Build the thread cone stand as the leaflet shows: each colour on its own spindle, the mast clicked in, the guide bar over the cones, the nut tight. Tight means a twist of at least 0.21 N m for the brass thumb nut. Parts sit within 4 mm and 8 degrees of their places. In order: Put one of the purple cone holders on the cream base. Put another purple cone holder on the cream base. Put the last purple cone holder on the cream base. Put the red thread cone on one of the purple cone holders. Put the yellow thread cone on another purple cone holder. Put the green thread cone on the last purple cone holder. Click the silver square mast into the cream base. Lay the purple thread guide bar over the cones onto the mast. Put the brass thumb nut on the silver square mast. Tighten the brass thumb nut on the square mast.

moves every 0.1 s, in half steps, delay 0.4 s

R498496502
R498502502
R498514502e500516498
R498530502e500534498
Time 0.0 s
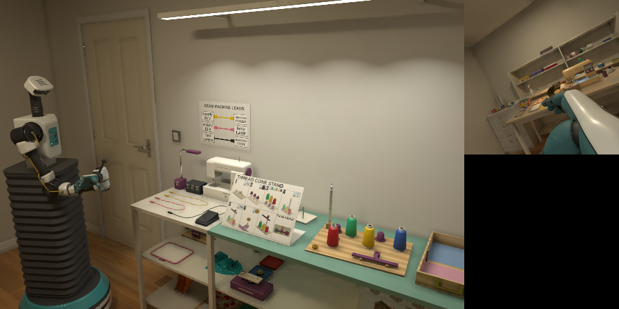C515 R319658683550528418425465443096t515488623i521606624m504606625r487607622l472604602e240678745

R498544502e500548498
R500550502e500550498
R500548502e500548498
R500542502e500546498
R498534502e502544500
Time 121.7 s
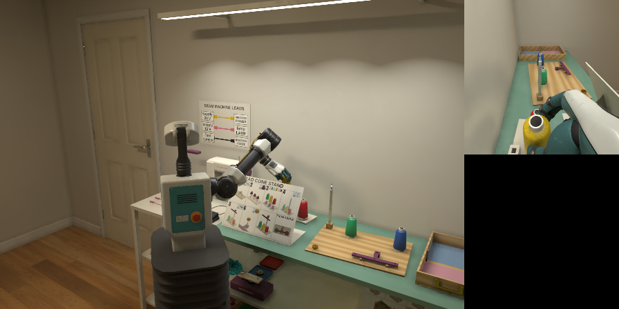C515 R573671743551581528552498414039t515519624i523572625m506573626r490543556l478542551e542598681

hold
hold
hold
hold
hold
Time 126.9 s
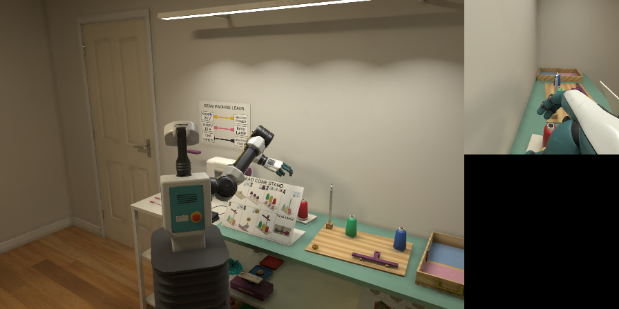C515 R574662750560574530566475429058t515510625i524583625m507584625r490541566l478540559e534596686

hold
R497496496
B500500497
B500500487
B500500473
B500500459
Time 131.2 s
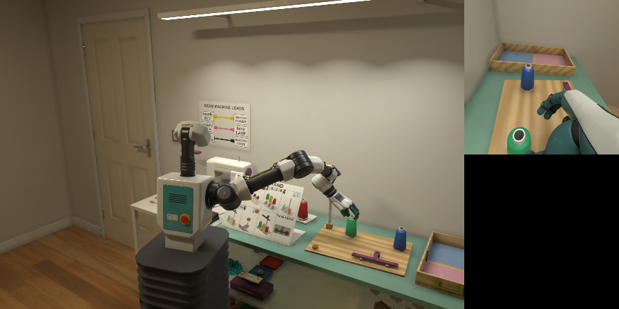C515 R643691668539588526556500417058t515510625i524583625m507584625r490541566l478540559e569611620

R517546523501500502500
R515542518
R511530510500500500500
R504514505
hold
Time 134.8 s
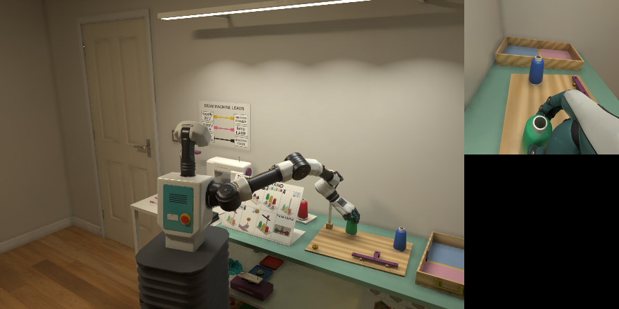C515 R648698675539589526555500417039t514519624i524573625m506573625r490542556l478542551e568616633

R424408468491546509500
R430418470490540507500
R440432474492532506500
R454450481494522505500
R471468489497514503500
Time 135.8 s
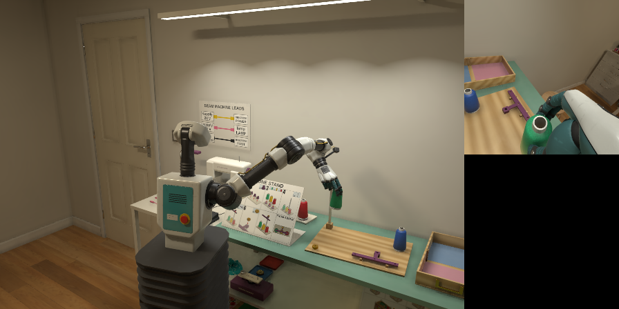C515 R623659662537593496505494400039t514519624i524573625m506573625r490542556l478542551e559597628

B500500506
B500500516
B500500529
B500500541
B500500551
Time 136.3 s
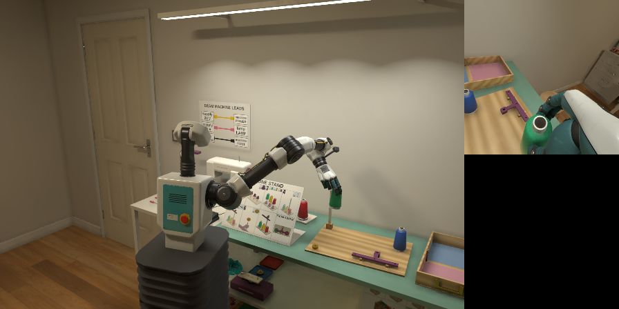C515 R623658662537593496504494400039t514519624i524573625m506573625r490542556l478542551e559597628

B500500559
B500500566
B500500571
B500499576
B500499577
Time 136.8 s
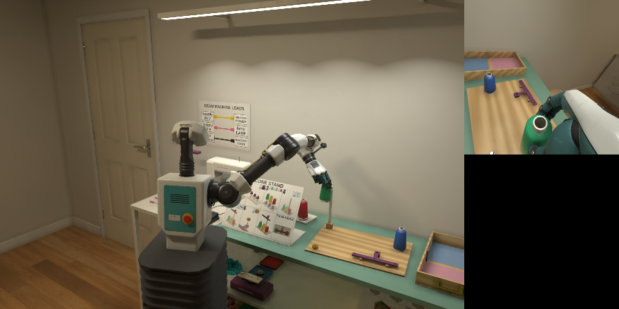C515 R614658688537593501518494402039t514519624i524573625m506573625r490542556l478542551e557597642

Rt503522495r500501500 B500500575
B500500573
B500500568
B500500561
B500500553
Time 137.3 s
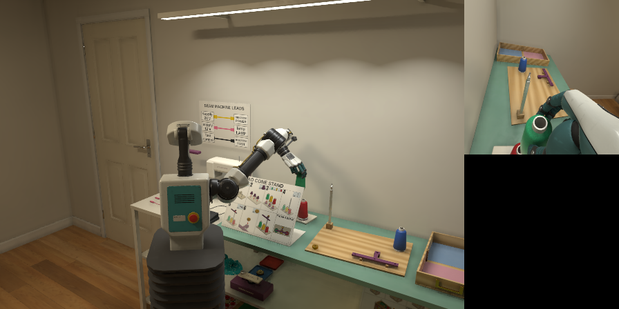C515 R588658731535593511545494411039t514519624i524573625m506573625r490542556l478542551e546597671

B500500543
B500500532
B500500520
hold
hold
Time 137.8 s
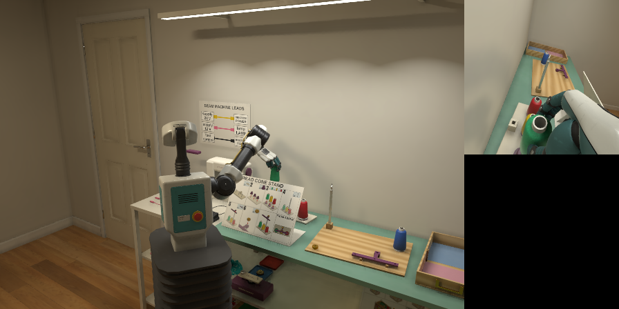C515 R557658761532593519564494424039t515519624i524573625m506573625r490543556l478542551e529597693

hold
hold
hold
R503512490502506499500
R510532480505514497500
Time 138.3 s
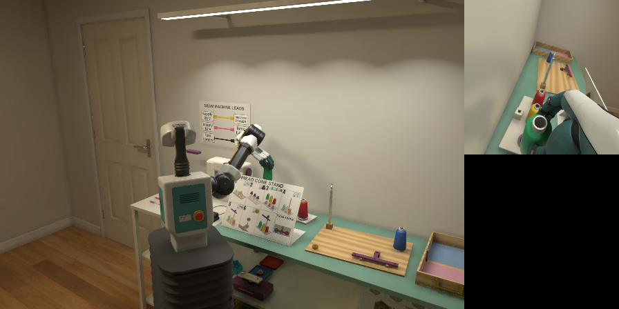C515 R550658766531593521568494427039t515519624i524573625m506573625r490543556l478542551e524597698

R520554468507522496500
R524568461510528495500
R523572457512530495500
R519566458510528495500
R515550463507524496500
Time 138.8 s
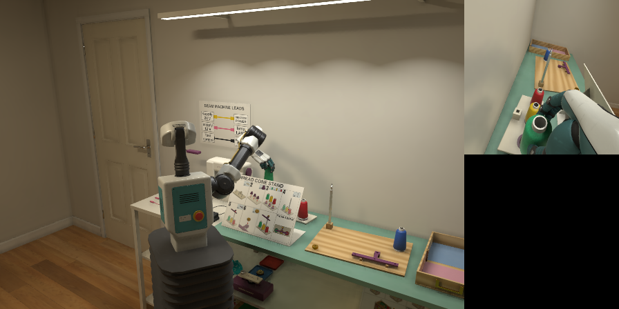C515 R552663764533592521563495422039t515519624i524573625m506573625r490543556l478542551e526598698

R510534472506516495500t501522495i499488497
R505514485502508499500
hold
hold
hold
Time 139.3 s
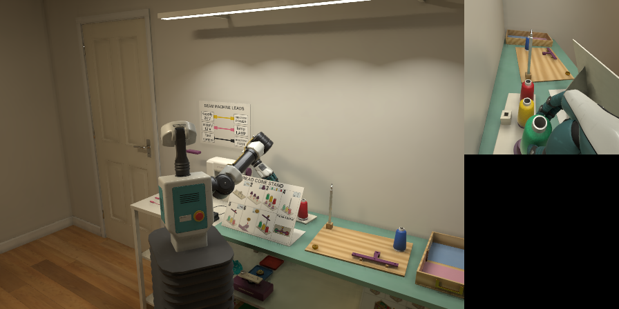C515 R558680754542589519543500410039t515519624i524573625m506573625r490543556l478542551e534606698

hold
R497496497
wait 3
R518498501
R538504505
R538514505
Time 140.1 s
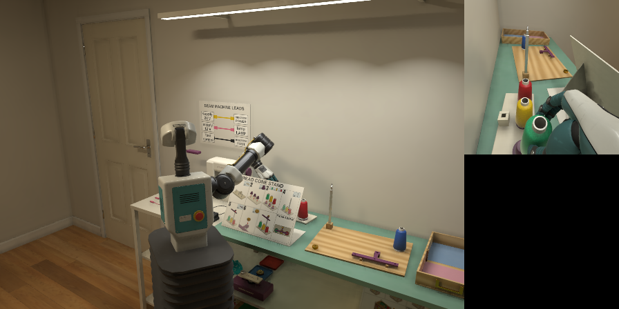C515 R558682754543588519541500409038t515519624i524572625m506573625r490543556l478542551e535608698

R523520500
R509526498501500498500
R501532498
R497546497
R497558497
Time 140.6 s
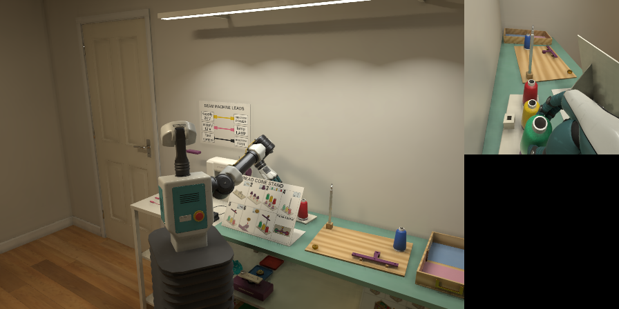C515 R564684755542589519541500409038t514519624i524572625m506573625r490543556l478542551e536610698

R499558496
R499546496
R499524496
hold
hold
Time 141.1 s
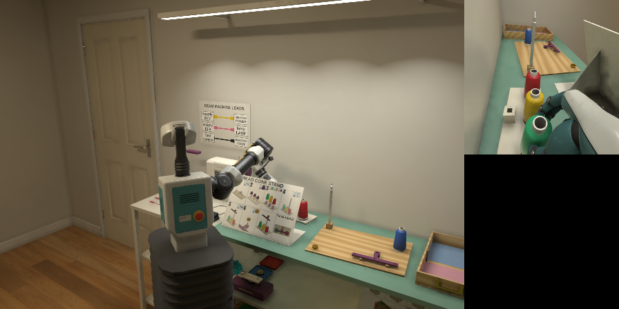C515 R565697755543588519541499409038t514519624i524572625m506573625r490543556l478542551e535615702

hold
hold
Rt501511498i499494499m500495498
Rt499500500i500499500m500499500
Rt500498500i500502500m500502500
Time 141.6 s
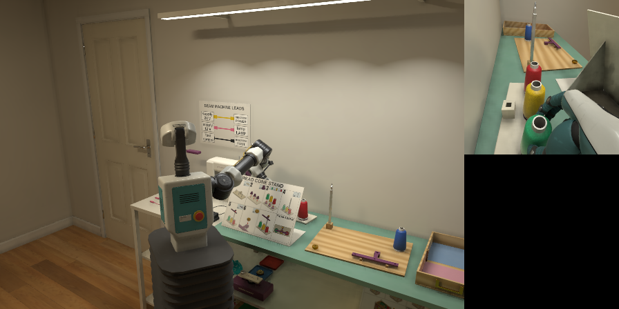C515 R565702755543588519541500409039t515519624i524572625m506573625r490543556l478542551e533618704

Rt500496500i500504500m500504500
Rt500492500i500510500m500510500r500499502l500499501
R499496498t500492500m500509500r500500504l501497503
Rt500495500m500505500r500499504l501498505
Rt500499500r500497504l501499503
Rr500497504l500500502
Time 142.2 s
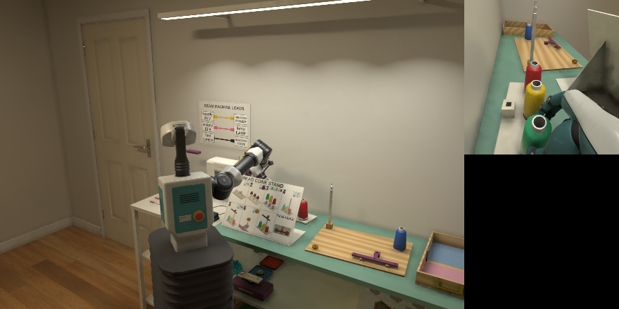C515 R565702755543588519541500409046t515516625i524576625m506576625r490543556l478542551e533618704

Rt500501500r500499504l500500502
R493486494r500501503
R486470492r500500502
R474448488r500500502l501500502
R465430485501500502500
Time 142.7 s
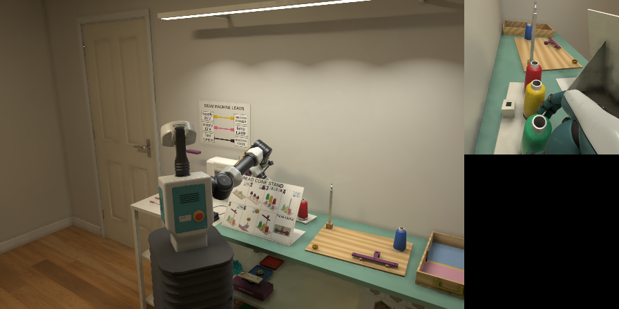C515 R565702755543588519541500409059t515510625i524583625m506583625r490540563l478539556e533618704

R446424491503502511500
R424432505505504524500l500500501
R414442516507504531500
R417450519507502531500
R433458516507500527500
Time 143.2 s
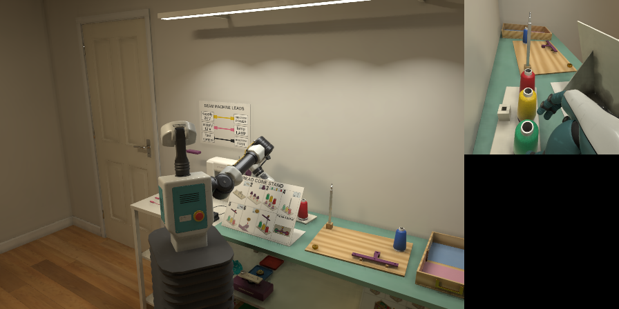C515 R559691753542589520541501409058t515510625i524583625m506583625r490540566l479539559e535613700

R451468511506500521500
R471478506504500514500
hold
R496496499
hold
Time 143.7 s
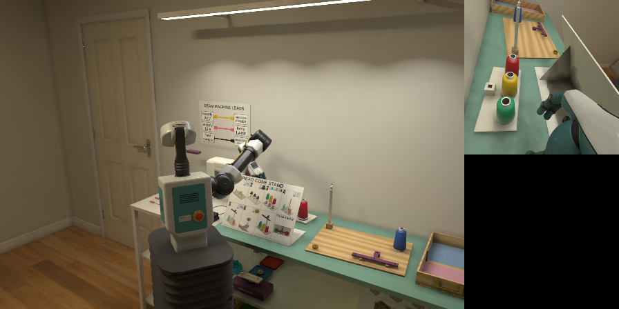C515 R539679757520595524537516408058t515510625i524583625m506583625r490540566l479539559e532604697

hold
hold
R499508498e501516504
R499526498e503532505
R499538498e507546506
R499532498e508544502
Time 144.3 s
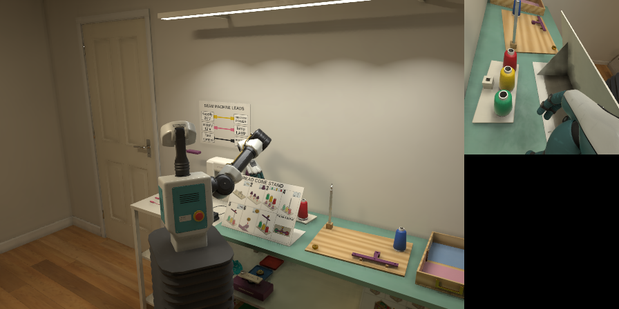C515 R536677758516595525536518409058t515510625i524583625m506583625r490540566l479539559e532602697

R499514496e509530498
hold
hold
R499494496
hold
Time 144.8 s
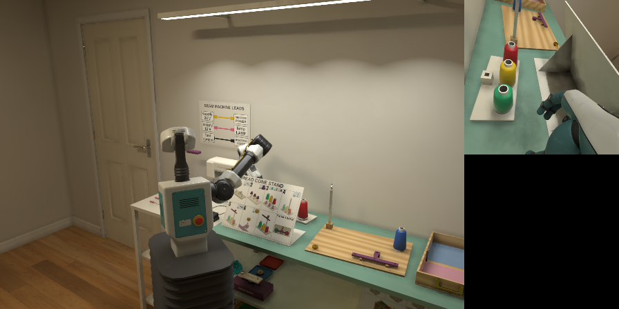C515 R536685758516595525536518409058t515510625i524583625m506583625r490540566l479539559e533609698

hold
hold
B498497495
B494492484
B489487473
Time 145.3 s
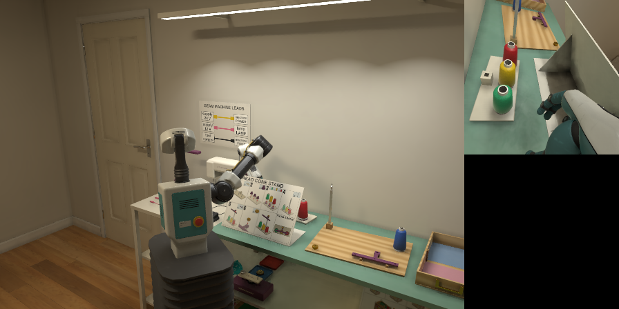C515 R536685758516595526536519409058t515510625i524583625m506583625r490540566l479539559e533610697

B484482462
B480477452
B477474445
B474471438
B472468432
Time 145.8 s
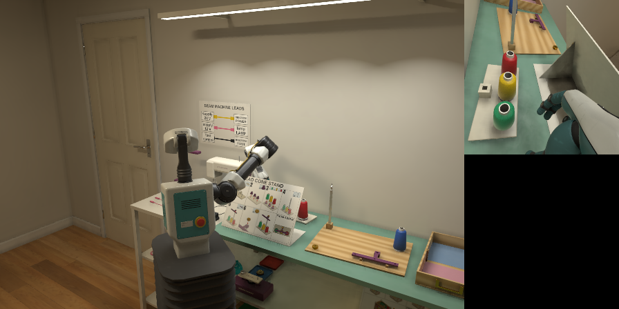C515 R549685751517595524531518407058t515510625i524583625m506583625r490540566l479539559e541611692

B471467430
B470467428
B470468429
B471468432
B474470437
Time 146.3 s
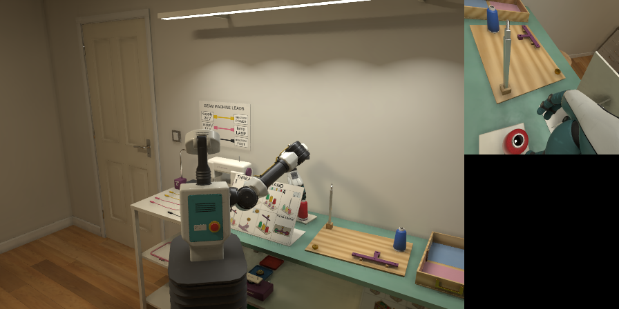C515 R597685716522595520509518402058t515510625i524583625m506583625r490540566l479539559e573611662

B476473443
B480477451
B484481460
B488486470
B492491481
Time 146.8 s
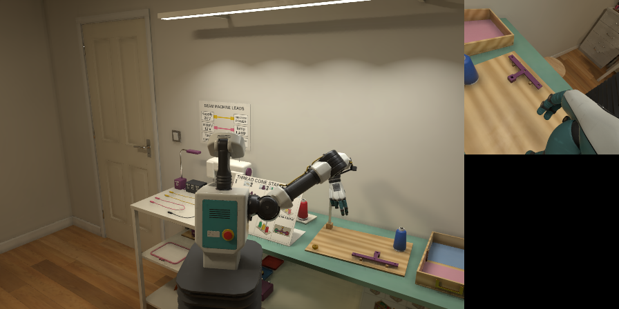C515 R639685665526595514483519403058t515510625i524583625m506583625r490540566l479539559e602610618

hold
hold
hold
B500500500
R509502501503496497500t500512500i500488500m500488500
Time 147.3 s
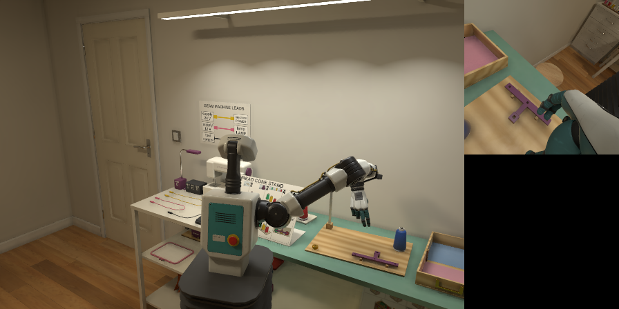C515 R653685638528595511472519406058t515510625i524583625m506583625r490540566l479539559e612610593

R524512507506490489500
R544522523508480477500t500511500i499488500m500489500
R562530542513470469500t500503500m500495500
R573532553516462464500t500503500
R572530557516456464500t500503499i500498499m500498499r500500499
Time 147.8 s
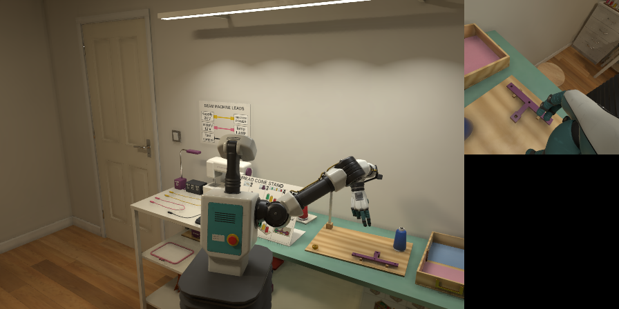C515 R654685639530595512474520405046t515516625i524577626m506577625r490540566l479539559e613611592

R564524563516452464500t501512497i500494498m500494498r500500497l500501498
R554520567515448466500t500501500i500501500m500500501r499500500l500500501
R541518572514446471500m500502501r500500501l500500501
R530518576513442473500
R515516576512442476500
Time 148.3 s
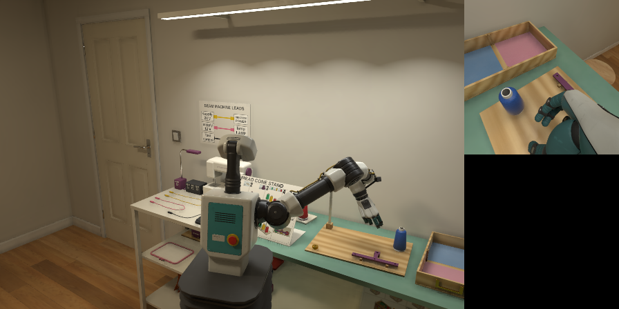C515 R672694652547581535511534406029t515525624i523568625m506569625r490540566l479539559e613613597

R503518572509442479500
R492516561507448484500
R489512548504458490500
R490506528503474492500
R494500511503488497500
